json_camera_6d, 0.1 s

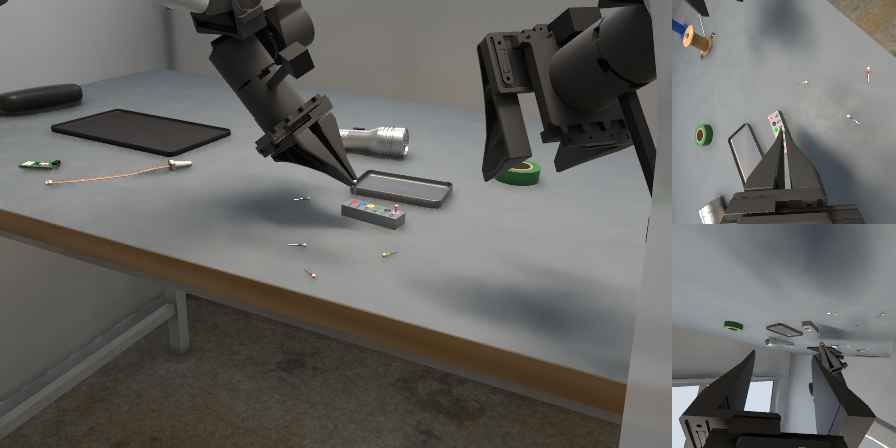R 173 -51 558, -28 20 94, -94 13 -31, 75. L 13 -53 680, 60 78 18, -71 62 -33, 3. Camera 1085, 3 -91 -40
{"right": {"position": [0.173, -0.051, 0.558], "rotation": [0.189, 0.970, -0.153, -0.941, 0.135, -0.310], "gripper": 0.075}, "left": {"position": [0.013, -0.053, 0.680], "rotation": [0.368, -0.073, -0.927, -0.710, 0.621, -0.331], "gripper": 0.003}}

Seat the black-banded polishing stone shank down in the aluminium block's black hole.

{"right": {"position": [0.173, -0.051, 0.558], "rotation": [0.189, 0.970, -0.153, -0.941, 0.134, -0.310], "gripper": 0.075}, "left": {"position": [0.032, -0.054, 0.688], "rotation": [0.525, -0.199, -0.828, -0.593, 0.613, -0.523], "gripper": 0.002}}
